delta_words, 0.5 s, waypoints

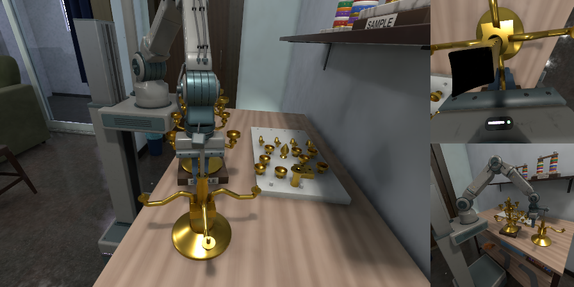R -28 319 433, 0 100 -3, -99 0 -12, 11. Base. Camera 439, 2 45 89, 100 -3 0

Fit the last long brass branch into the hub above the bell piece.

R right 0 tipaway 0 open 14 B500500500
